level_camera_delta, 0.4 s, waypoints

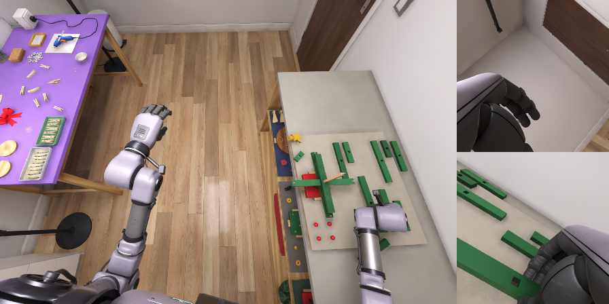R 617 803 59, -1 99 14, 100 0 7, 20, tips 15 27 124, 22 62 125, 5 62 125, -12 43 56, -28 40 51. L -214 537 322, 8 72 69, -29 67 -68, 42, tips 15 -18 124, 23 -76 125, 5 -75 125, -13 -76 122, -34 -76 109. Base. Head 13 69. Camera 882, 0 93 36, 100 0 0

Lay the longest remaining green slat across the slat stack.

R484431528501467500486t503523493i499488496m500488495r500499500l500499501 L500500500500500500499t500500500i500500500m500501500r500500500l500500500 B500500500
